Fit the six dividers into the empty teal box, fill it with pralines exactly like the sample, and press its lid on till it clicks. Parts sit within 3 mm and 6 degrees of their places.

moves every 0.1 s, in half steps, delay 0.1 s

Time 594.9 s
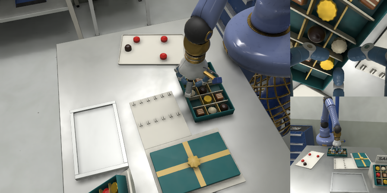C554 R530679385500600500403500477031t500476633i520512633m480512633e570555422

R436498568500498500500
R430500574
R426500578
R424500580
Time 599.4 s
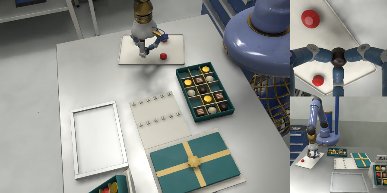C554 R495677427499600500406499466021t500481632i516509633m484509633e555561442

R580500440500490498500
R580500440500490498500
R580500442500490498500
R572500448500490500500
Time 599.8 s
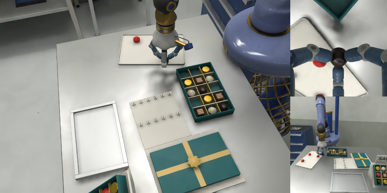C554 R512677414500600500409500459021t500481632i516509633m484509633e564555437

R560500456500492498500
R540506470500494498500
R526512482500494498500
R512508490
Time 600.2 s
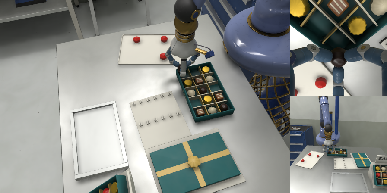C554 R525678405500600501411500454021t500481632i516509633m484509633e569552433

hold
R500500500498500500500
hold
hold
